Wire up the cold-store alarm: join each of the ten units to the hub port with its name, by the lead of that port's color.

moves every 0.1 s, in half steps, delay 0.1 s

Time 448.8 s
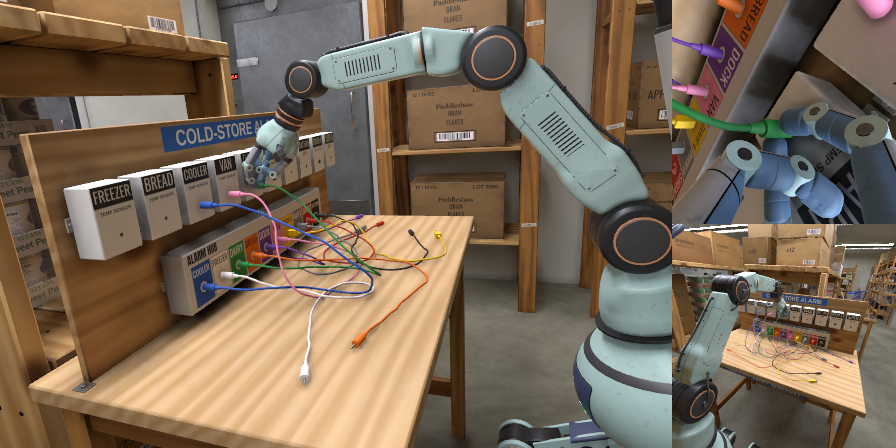C514 R453534492445581520424442528017t500527600i511500641m489500641e569484451

R531504490i494496497m504498498
R521504492t500501500m504498498
hold
Rt500501502
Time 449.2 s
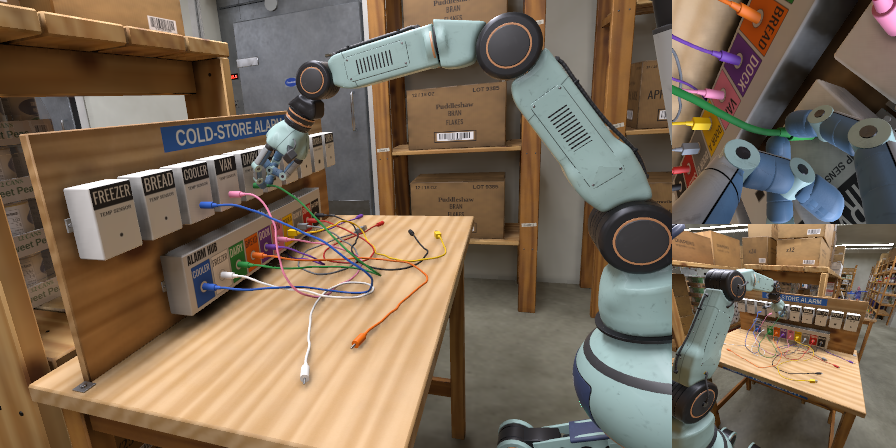C514 R458535490445581520424442528016t500527598i511502642m490501641e574480449

Rt500500501i497501499m503500499
Rt500499499i504502500m496502500
Rt500499499
Rt500499499
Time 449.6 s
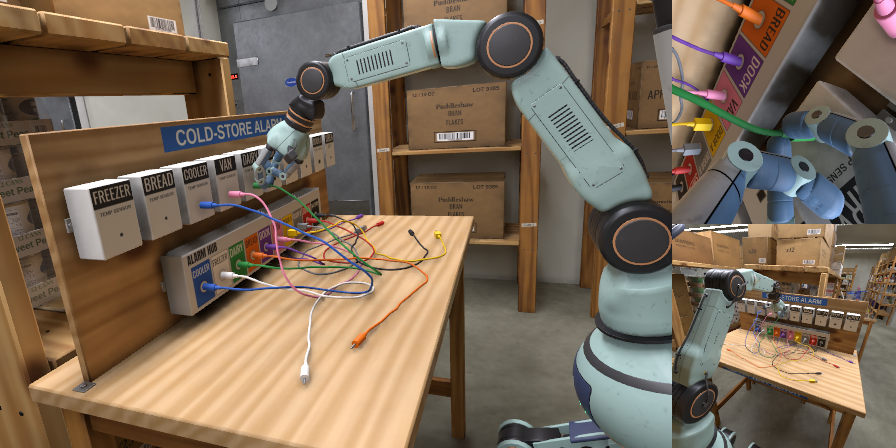C514 R458535490446581520424442528016t500527599i511502641m490502641e574480449

Rt500500499i503503500m497503500
Ri506506503m494506503
Ri506507504m494507504
Rt500500501i504505503m496505503
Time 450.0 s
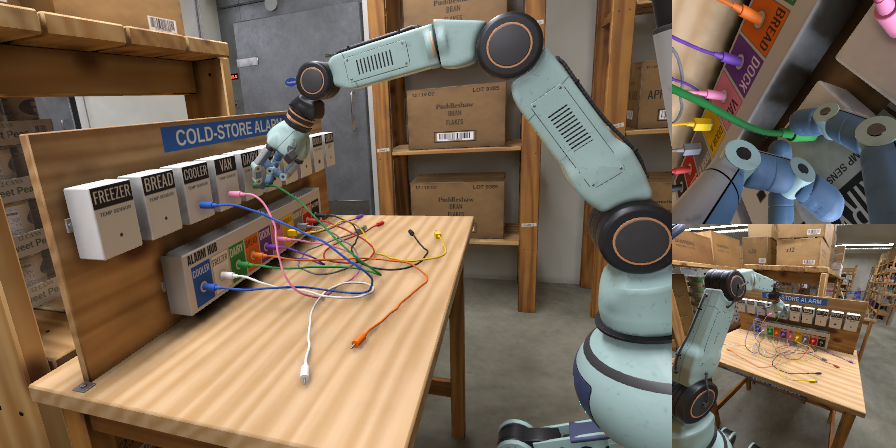C514 R458535490446581520424442528024t500527598i516506642m485506642e574480449

Ri502503502m498503502
Rt500501502i502502502m499502502
Rt500501502
Rt500501503m499501502
Rm499501501
hold
R503496501t500500501
R508480497
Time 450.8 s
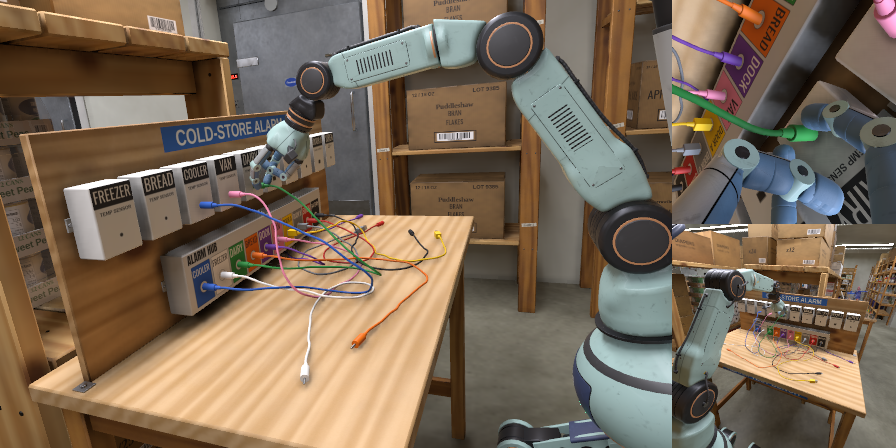C514 R458535490446581520424442528033t500528602i520511646m480511647e574480449

R517464494500498500500
R528460487500490500500
R535468480500482500500
R534478471500474500500
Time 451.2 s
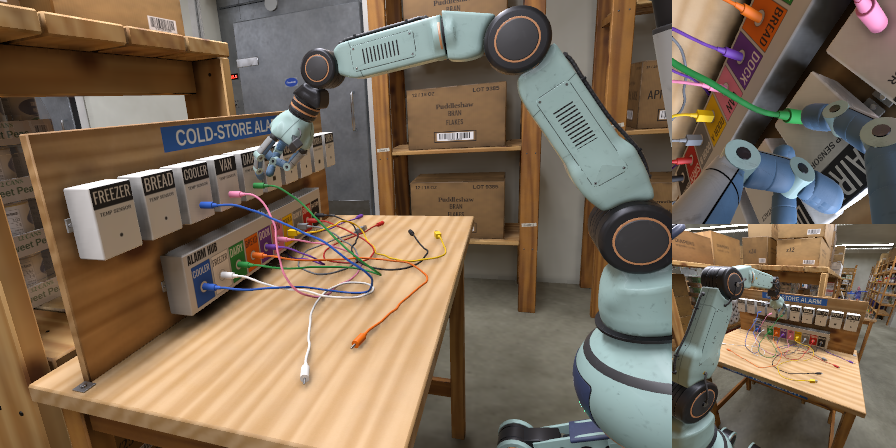C514 R462529489445581519423442526033t500528603i520511646m480511647e578478448

R530490465500468500500
R525500458499464498500
R524506452499464498500
R522510446500466500500
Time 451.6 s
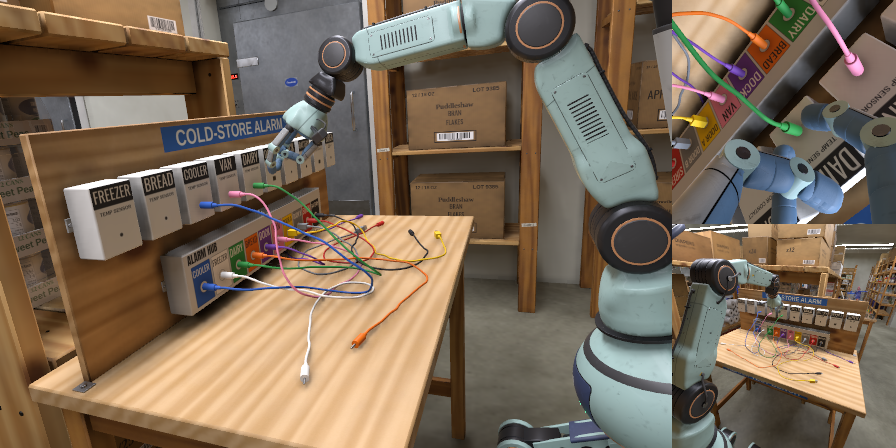C514 R468526481442581506419442507033t500528603i520511646m480511647e585474446

R520514438498466501500
R518518432499466498500
R516522428499466498500
R515524427500464500500
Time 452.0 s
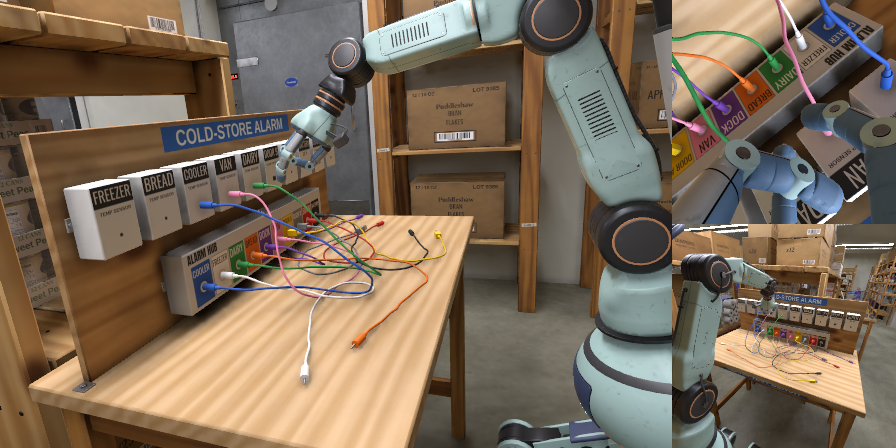C514 R473529467443581491420442486033t500528603i520511646m480511647e590472443

R515528422500464500500
R511532420497466499500
R510534418497466499500
R509536416499464498500
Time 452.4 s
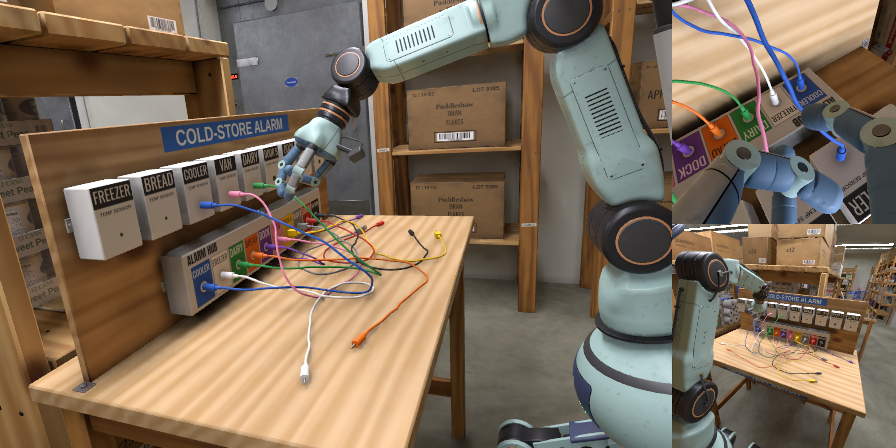C514 R476535450447581476426442466033t500528603i520511646m480511647e592471442

R508536415500464500500
R507540418500464500500
R505540419499464498500
R504540420499466498500
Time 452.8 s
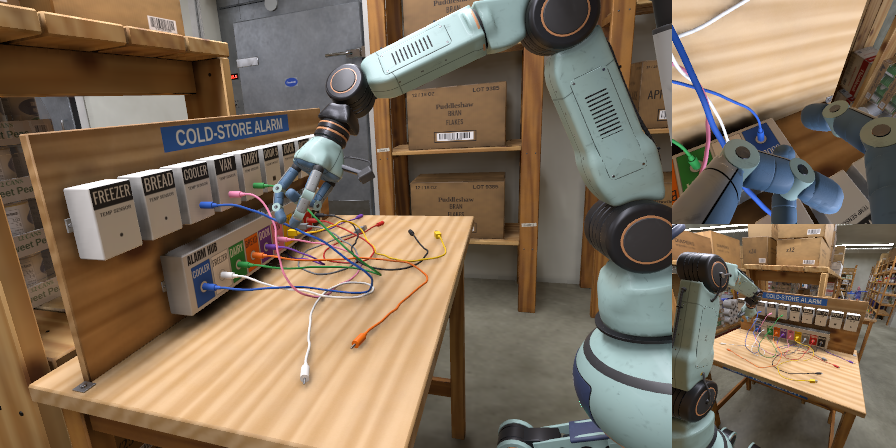C514 R478544431455581463438442447033t500528603i520511646m480511647e589472441

R503542422498466501500
R502542425498464501500
R503542430499466498500
R502542435499466498500
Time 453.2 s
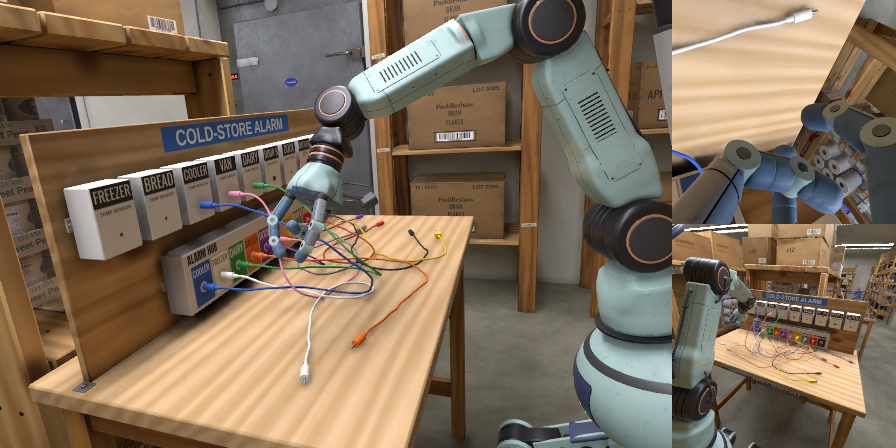C514 R479553414467581453454442433033t500528603i520511646m480511647e582474440

R500540441498466501500
R498540444498464501500
R498538452500464500500
R499538461500466500500
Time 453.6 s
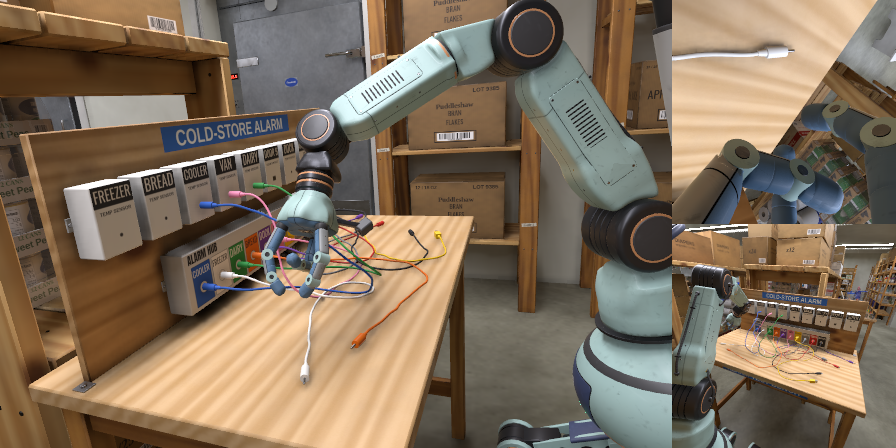C514 R479562400480581445472442423033t500528603i520511646m480511647e573479438

R499534468500466500500
R499530477500470500500
R499526487500474500500
R498518494497480499500
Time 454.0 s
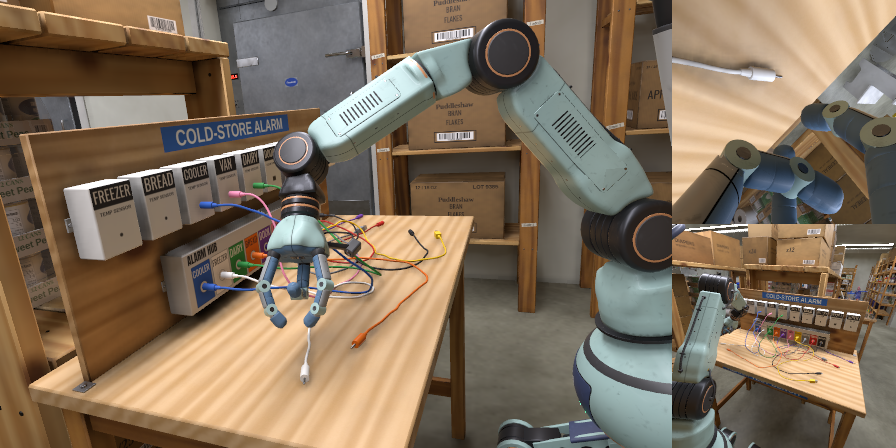C514 R480569392494582443492442419033t500528603i520511646m480511647e563486435

R498510497497486499500
R500506500500492500500
R500502500
hold
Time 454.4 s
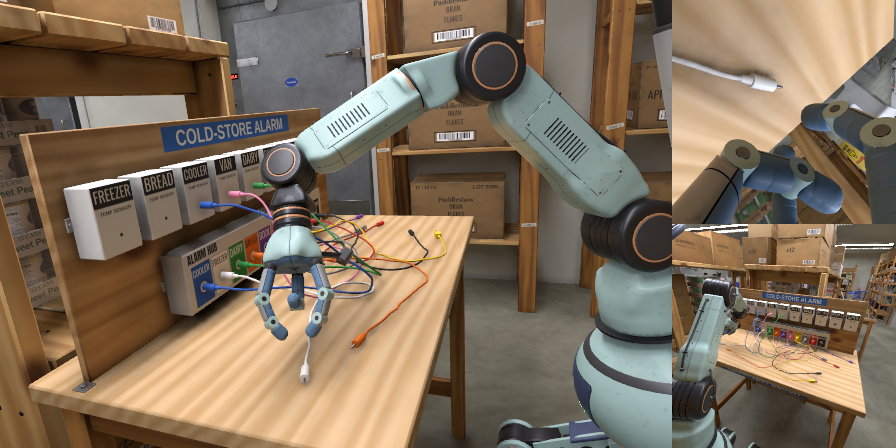C514 R480572392501581442502442419033t500528603i520511646m480511647e559489435

hold
R501514502
R504530502
R504542502500498500500
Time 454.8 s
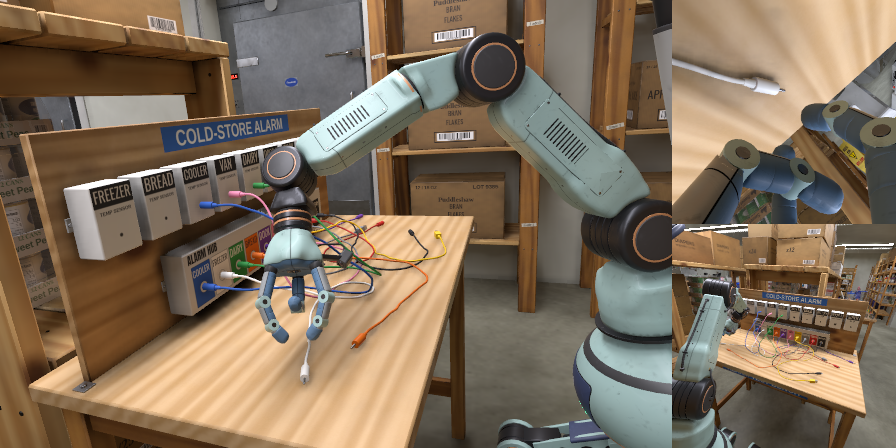C514 R480574392501581442502442419033t500528603i520511646m480511647e559489435

R502544503
R502544503
R504540502
R503530501
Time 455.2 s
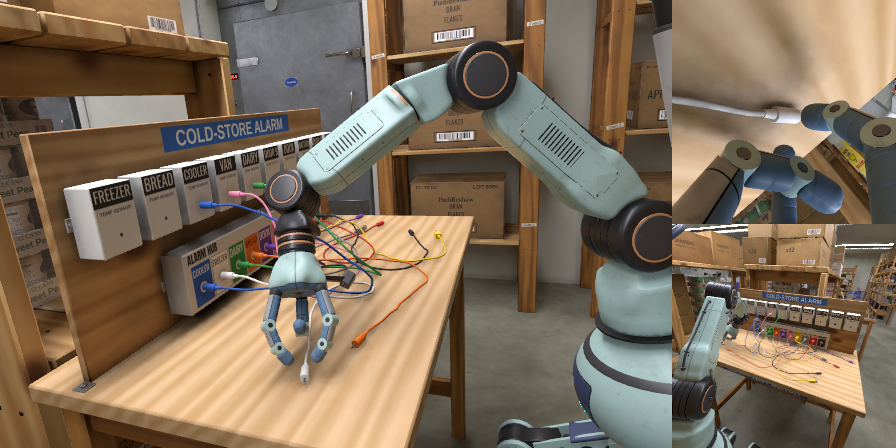C514 R480584392502581442502442419033t500528603i520511646m480511647e556492435

R500518500
R500508500
R500502500
hold
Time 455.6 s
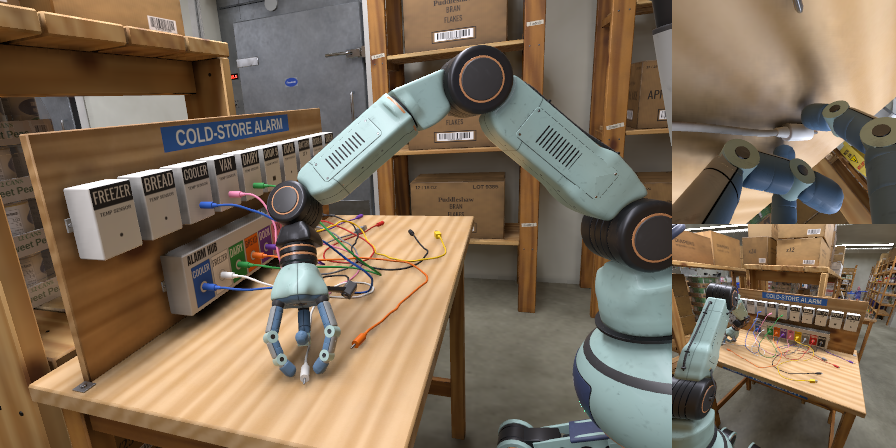C514 R480587392502581442502442419033t500528603i520511646m480511647e555493435

hold
Ri493496501m507496501
Ri485492493m515491493
hold
Ri485492492m514491492
Ri485493491m515493491
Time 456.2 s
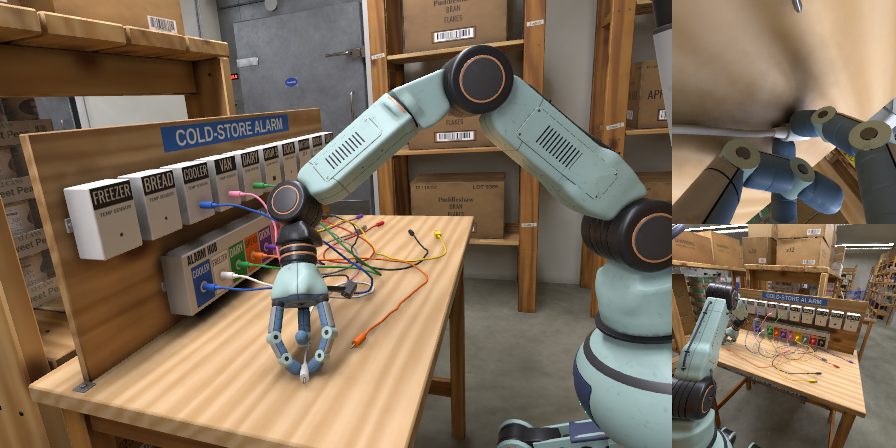C514 R480587392502581442502442419020t500528603i512505643m488505644e555493435

Ri484495491m515495491
Ri485497491
Rt500500499
Rt500499497
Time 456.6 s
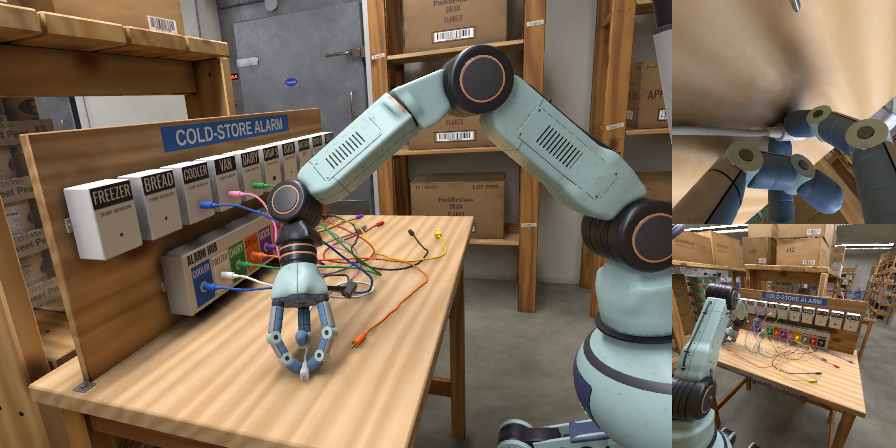C514 R480587392502581442503442419018t500528603i511503643m489503643e555493435

Rm515497492
hold
hold
R497484502500504500500
R490466504500512500500
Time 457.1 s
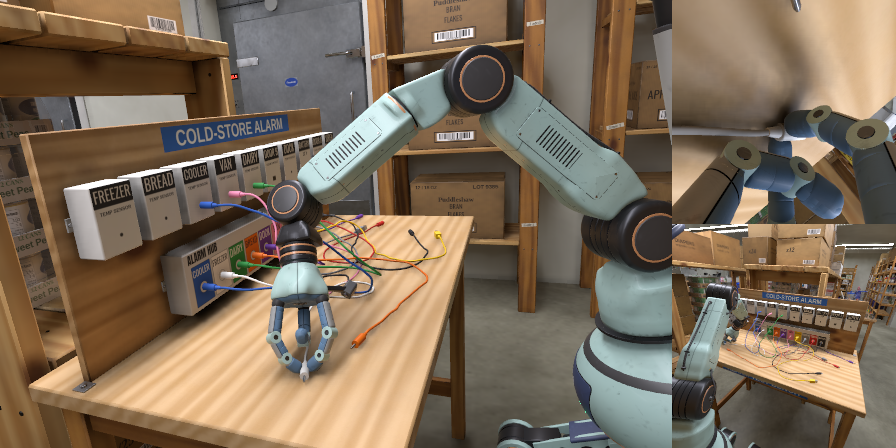C514 R480587392502581442502442419017t500527600i511503642m489503643e555493435

R488450503498520501500
R488444500500528500500
R488438500500534500500
R487434499500536500500
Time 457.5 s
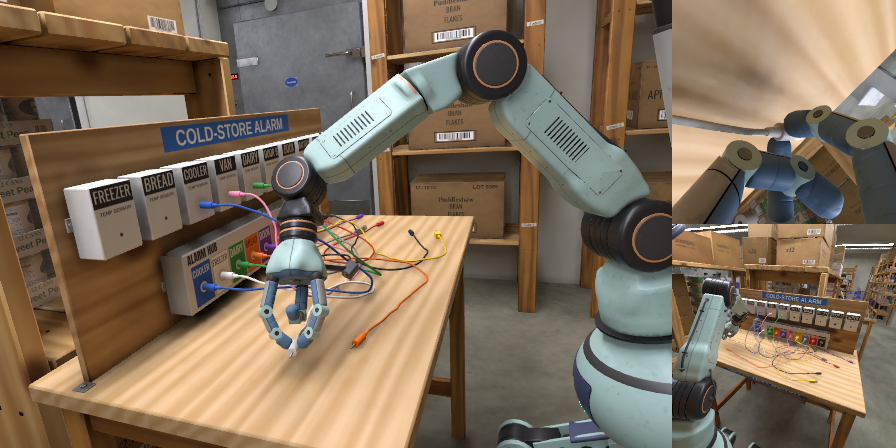C514 R477576393491581442488442420017t500527600i511503642m489502643e560489436

R487436499500536500500
R488436496500536500500
R489436493500536500500
R489438493500536500500
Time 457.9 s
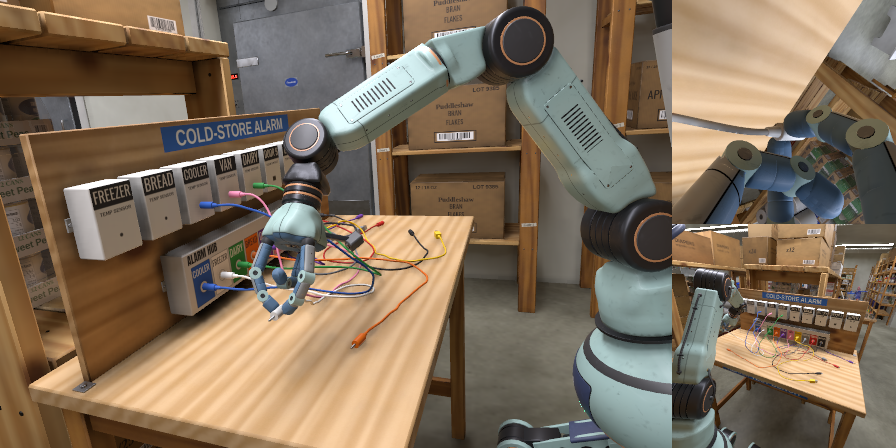C514 R475561392476581447467442426017t500527600i511503642m489502643e569481435

R490442492500536500500
R490442492500536500500
R489444490500536500500
R489446490500536500500
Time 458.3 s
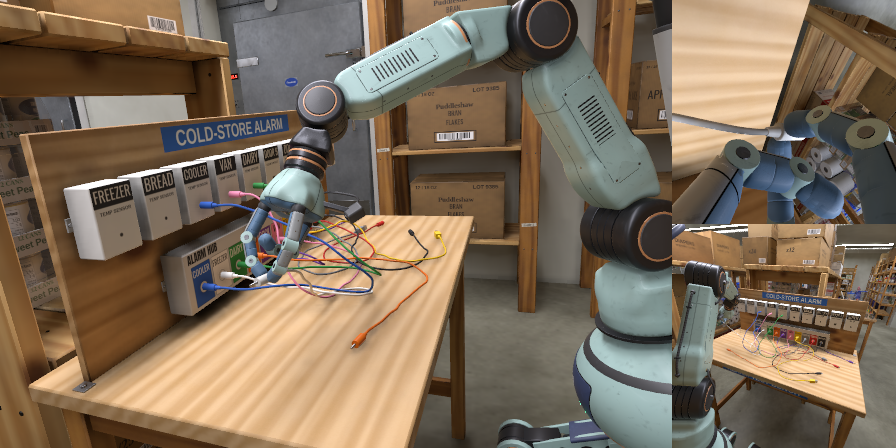C514 R472548391463581455448442438017t500527600i511503642m489502643e577477435

R490450488500536500500
R493454488500536500500
R493458488500536500500
R491458489500536500500
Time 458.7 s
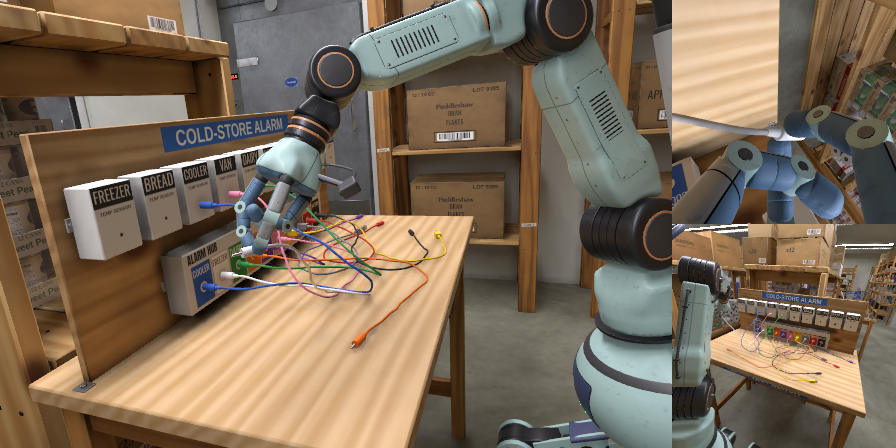C514 R470538389452581467433442454017t500527600i511503642m489502643e582474433

R488462489500536500500
R490468488500536500500
R491472489500536500500
R491474489500536500500
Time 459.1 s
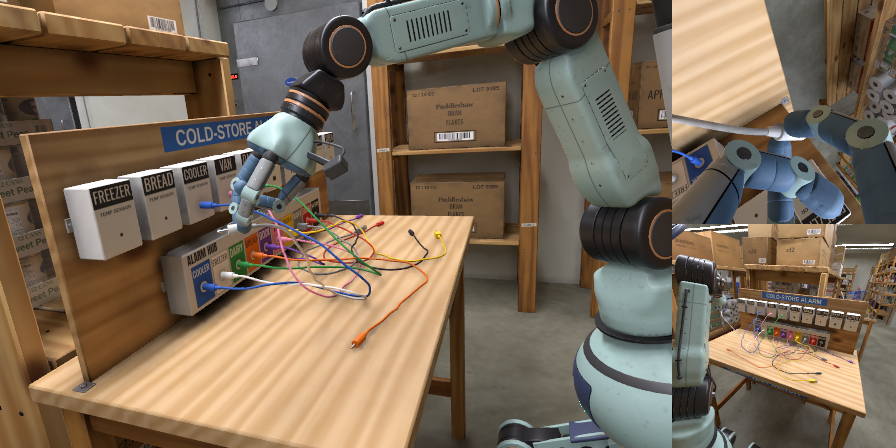C514 R467530387445581480423442473017t500527600i511503642m489502643e583474431

R489480490500536500500
R490486492500538500500
R489490493500538500500
R489494493501536502500
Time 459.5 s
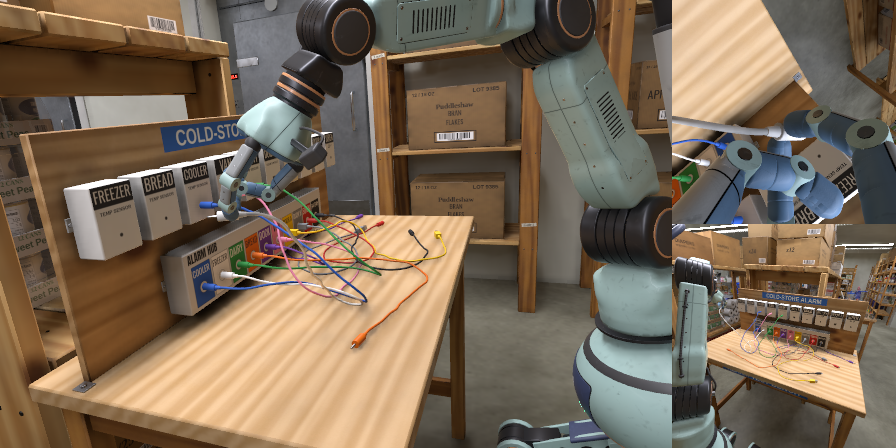C514 R465526385442581496419442496017t500527600i511503642m489502643e580475427

R488500496501536502500
R488506496500536500500
R489512498500532500500
R490514499500528500500
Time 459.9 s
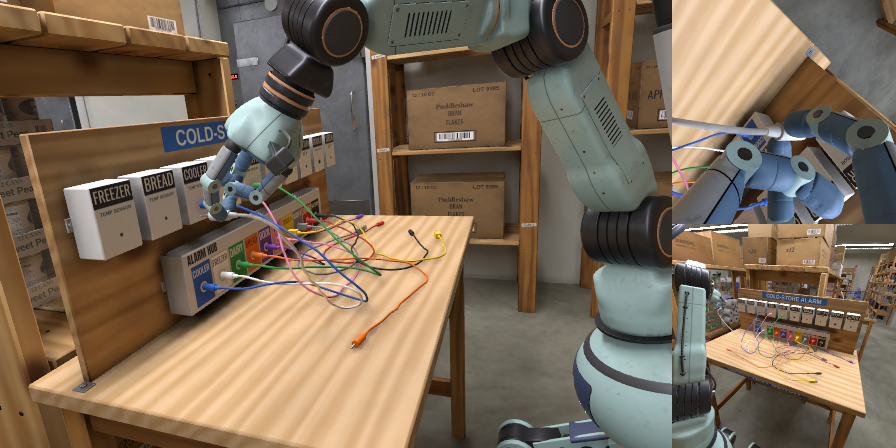C514 R462526385443581512421442517017t500527600i511503642m489502643e574479421

R493510500500522500500
R494510499500516500500
hold
R498502501
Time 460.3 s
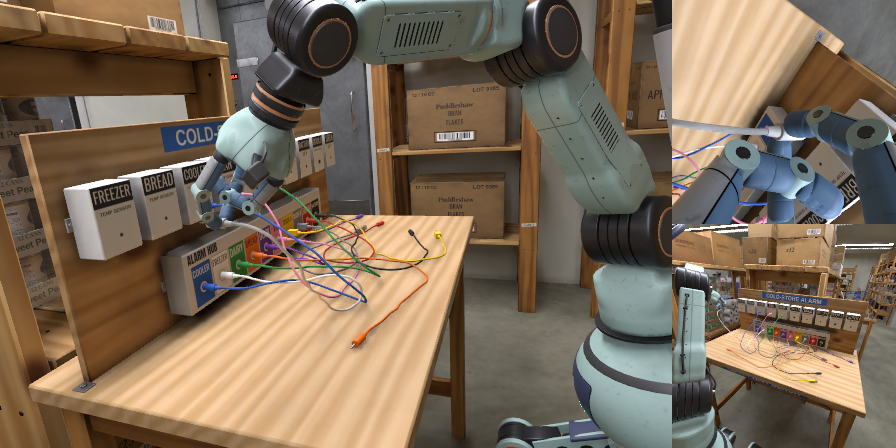C514 R461529385446581520424442529017t500527600i511503642m489502643e570482417

hold
hold
B501499500
B509497500
B523493500
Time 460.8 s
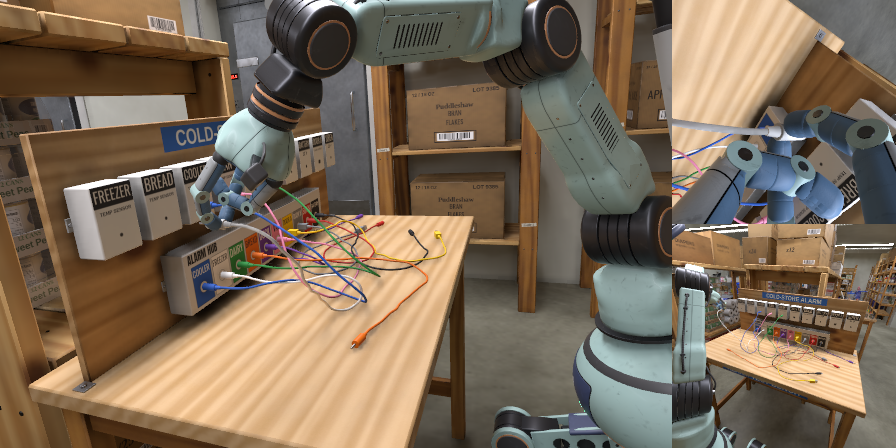C514 R461529385445581520424442529017t500527600i511503642m489502643e570482417

B537488500
B547484500
B551483500
B547485500
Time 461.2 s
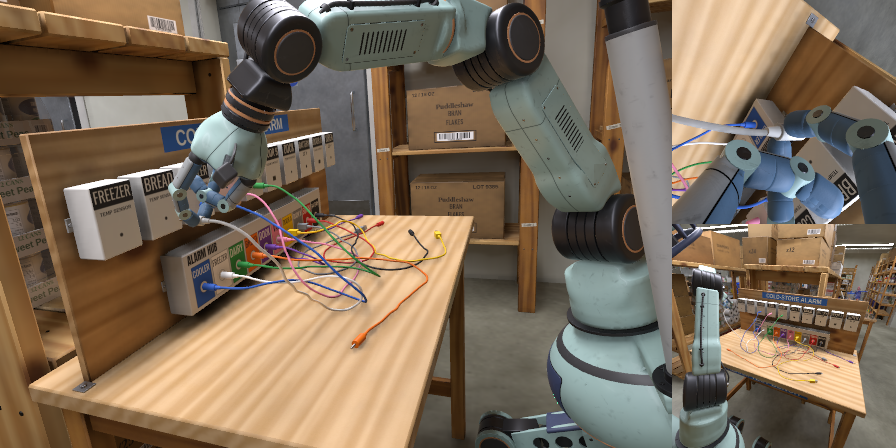C514 R449529395445581520424442529017t500527600i511503642m489502643e558482426

B538488500
B523493500
hold
hold
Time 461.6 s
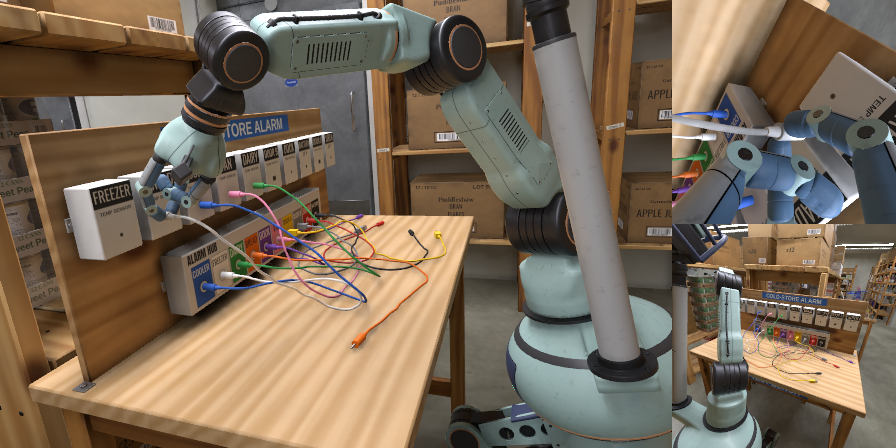C514 R435529406446582520424442529017t500527600i511503642m489502643e544482437

R505498497
hold
hold
hold
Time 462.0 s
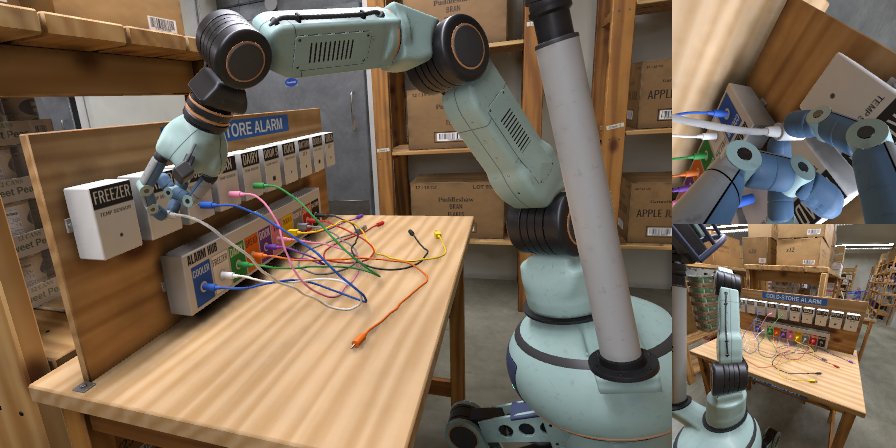C514 R436529405445581520424442529017t500527600i511503642m489502643e545482437

R491508494
R482516490
R473522487501498497500
R472524485
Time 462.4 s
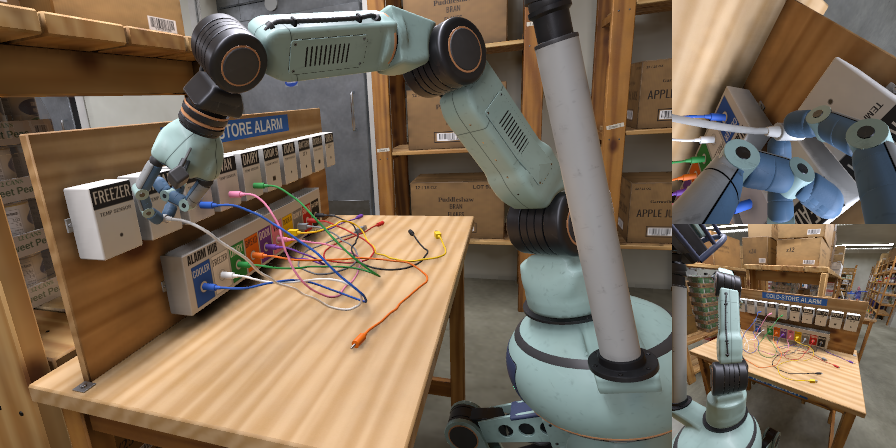C514 R434530404446581520424442529017t500527600i511503642m489502643e543484436

R474520488499500498500
R477514493
R481506500
R485502502500498500500
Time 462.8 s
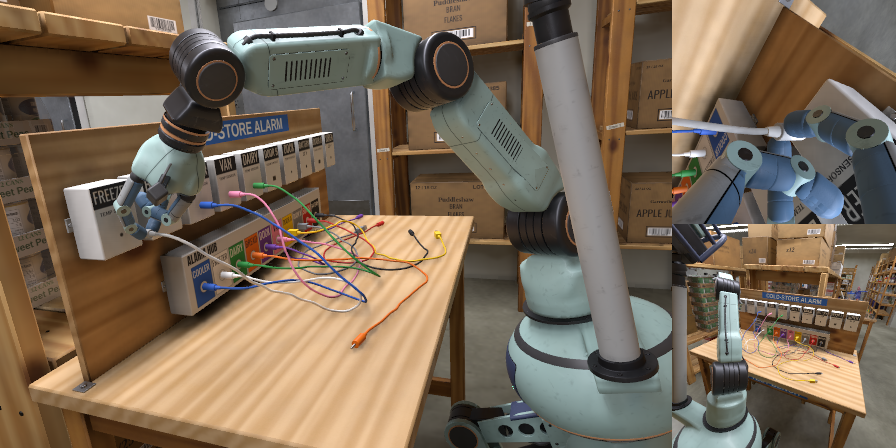C514 R428535402447582520423443528017t500527600i511503642m489502643e537489432

R488498503
R489500505
R489500505
R490500504
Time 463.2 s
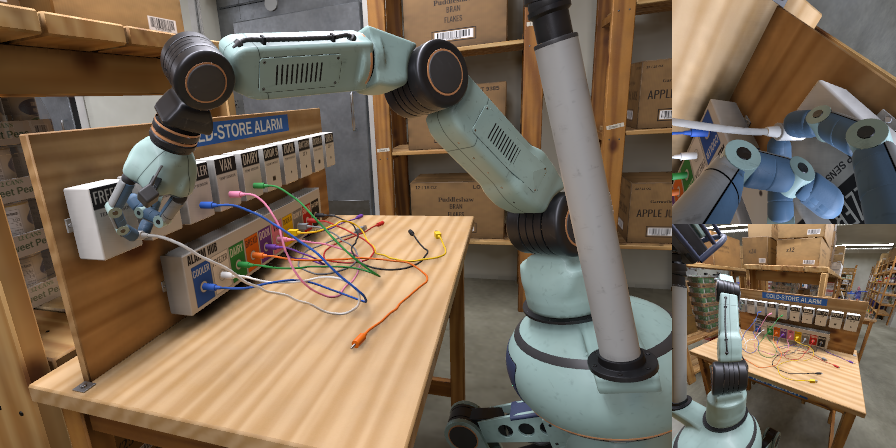C514 R425535403447582519422443528017t500527600i511502642m489502643e535491431

hold
R497500502
hold
hold
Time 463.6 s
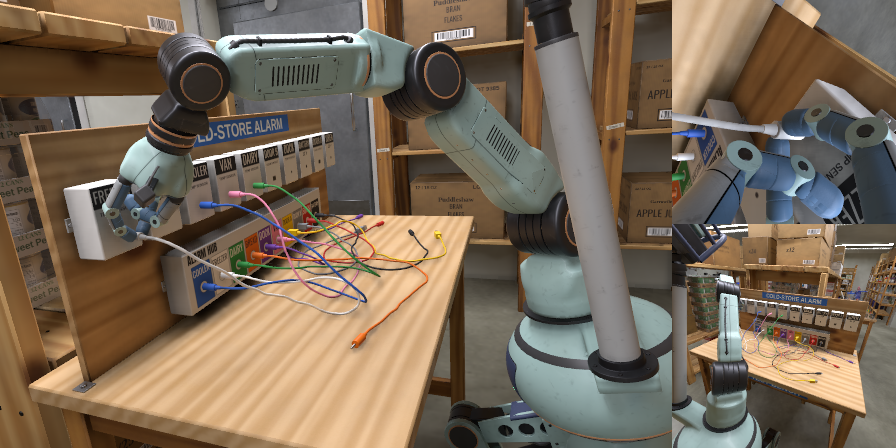C514 R424535403447583519422444528017t500527600i511501642m489501642e534492431

hold
R494498502
R490496504
R489498505
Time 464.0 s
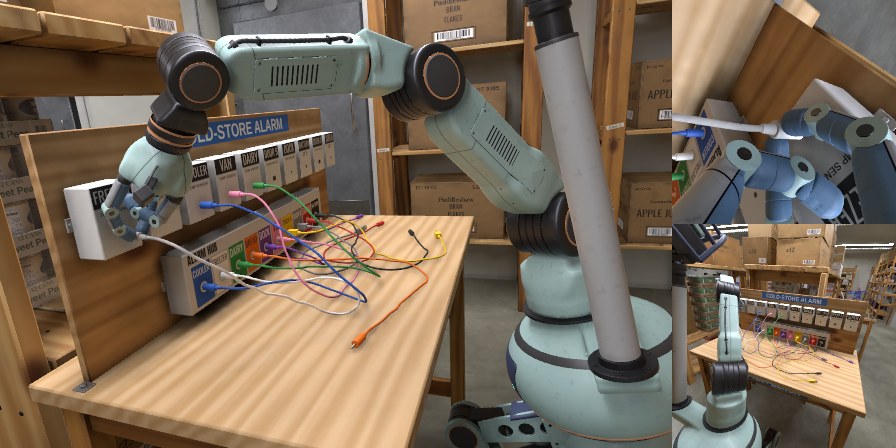C514 R424535403447583519422444528017t500527600i511500642m489500642e534492431

R489500505
hold
hold
R502504499t500501502
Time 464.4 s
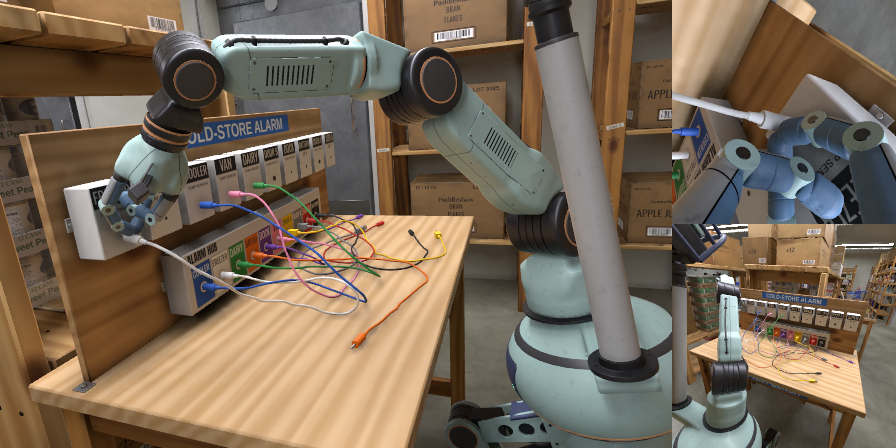C514 R422534404447582519422443528010t500527600i505501639m494500640e533493431

R503504498t500501500
Rt500500499
hold
hold
Rt500500501
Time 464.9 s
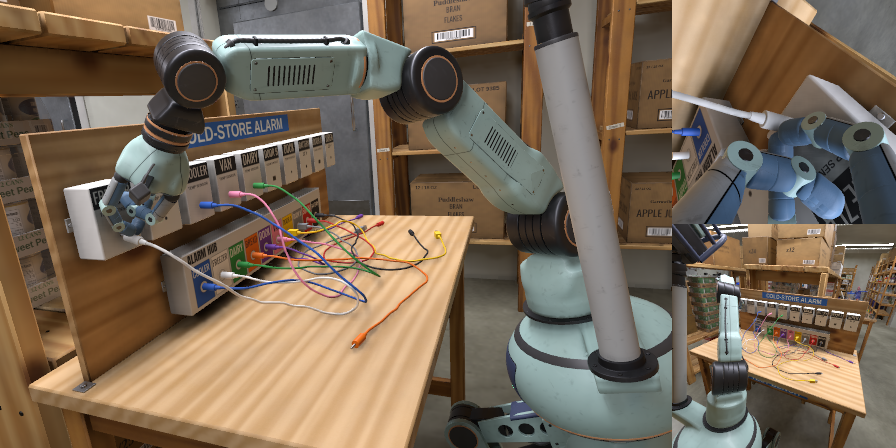C514 R423534404447582519423443528010t500527599i505502639m494501640e533493431

Ri504503505m495506505
Ri514509508m488510507
Rt500501502i514509507m488510506
Ri514509506m490507503
Ri510506503
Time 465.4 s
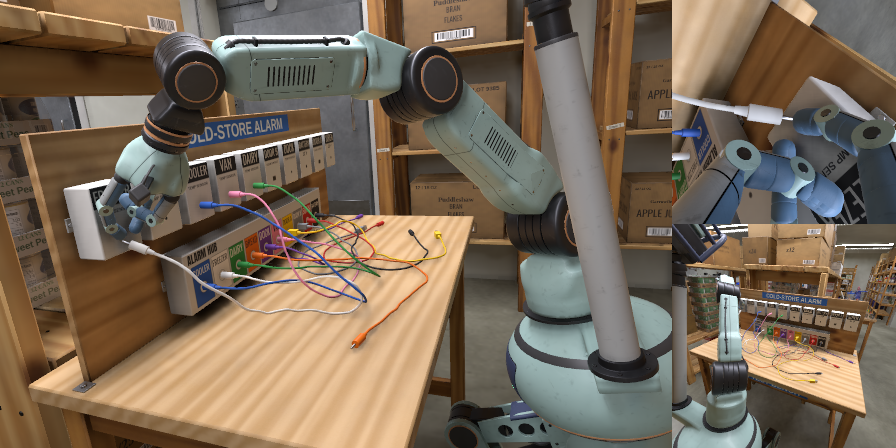C514 R423534403447582519422443528027t500528601i516509646m484509646e533493431

Rt500499498i504502501
Ri500500499
Ri498499499
hold
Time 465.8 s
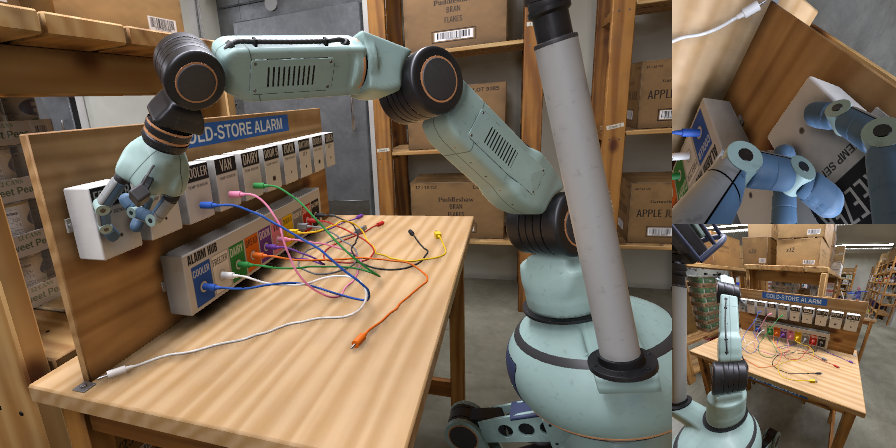C514 R423534404447582519422443528034t500528600i521512647m480512647e533493431

hold
Rt500500501
Rt500501501
R502500499t500501502
Rt500501502i499500500
hold
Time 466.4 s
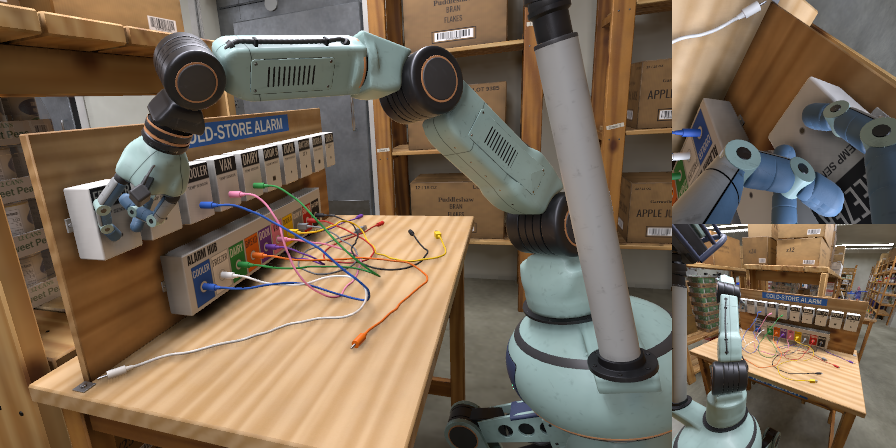C514 R423534403447582519422443528034t500528601i520512647m480512647e533493431

hold
R506498498500494500500
R512498497501486502500
R520508494500478504500
R528528492499472506500
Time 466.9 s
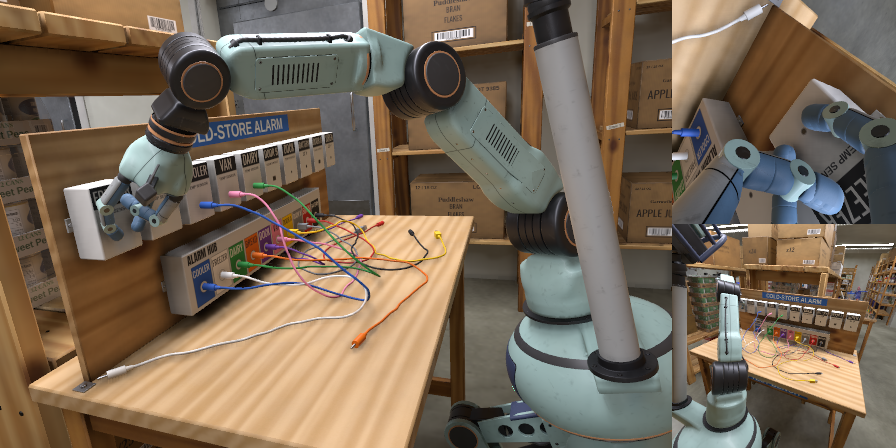C514 R424534403445582517421443524034t500529602i520512647m480512647e535491432

R532552491499468506500
R530572491499468503500
R520588494499466503500
R506594498499468506500
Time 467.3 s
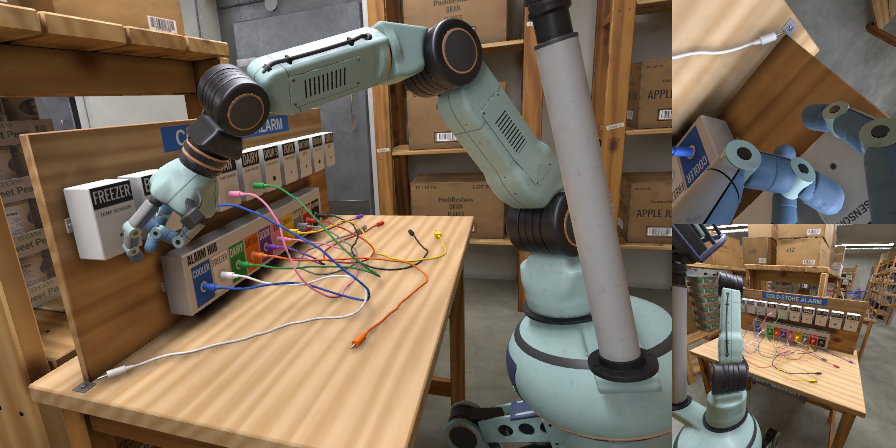C514 R430545401440580504420440506034t500529602i520512647m480512647e543483439

R490596506499468506500
R474588512499472503500
R465574515499476503500
R462552515499482503500
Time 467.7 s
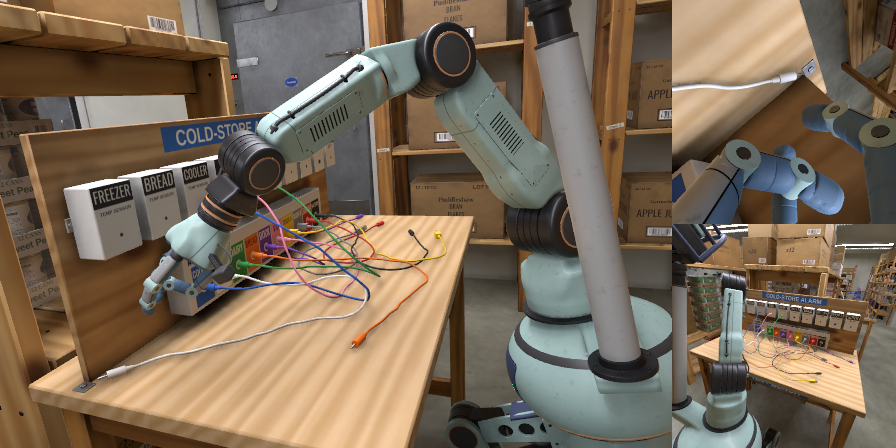C514 R428565401438578489423437488034t500529602i520512647m480512647e540484442

R468530513499488503500
R478518509499492503500
R489510505
hold
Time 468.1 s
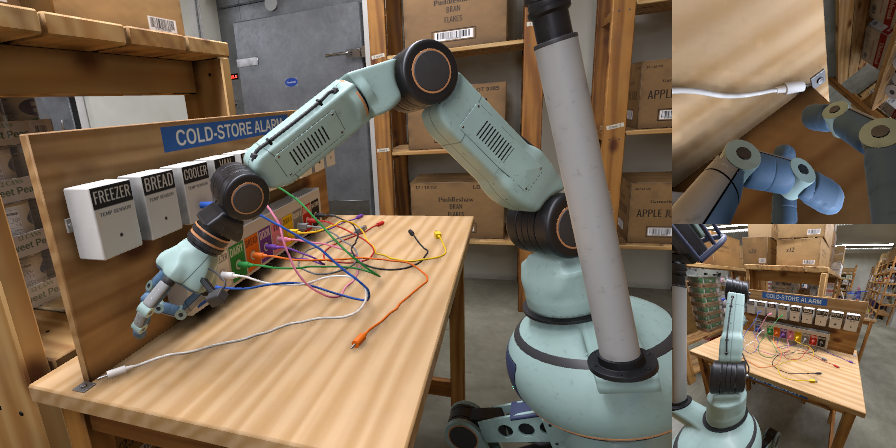C514 R421573404438576483426436480034t500529602i520512647m480512647e534489443

hold
R490512495502494499500
R477524491502486499500
R466536488499480498500
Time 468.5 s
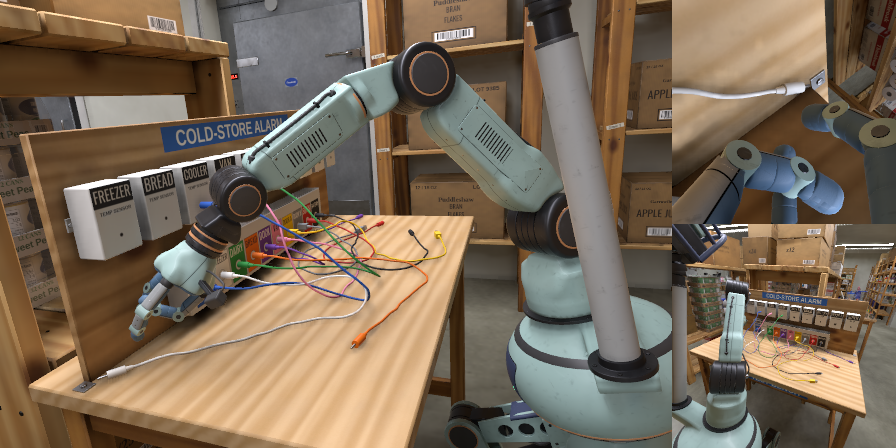C514 R420574403438576482427436478034t500529602i520512647m480512647e533491443

R463538486499478498500
R468540487500482500500
R477538491501490502500
R488530496
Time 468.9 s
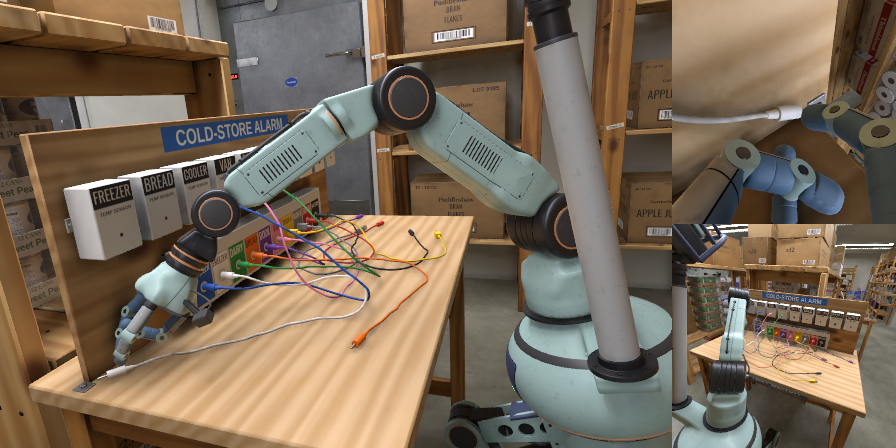C514 R413582400443577473430437468034t500529602i520512647m480512647e525499442

R494520499500498500500
Rm497501501
R498504501m495501501
Rm493502502
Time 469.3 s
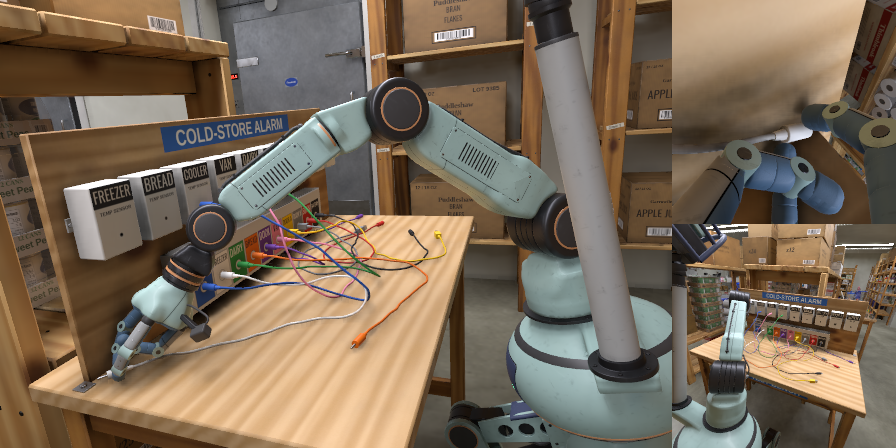C514 R411587399443577472431436466032t500529602i520512647m483511646e522502441

Rm491503502
Ri492495500m495501502
Ri485491493m499500501
R498500501i485491492m509494498
Ri486491491m514491492
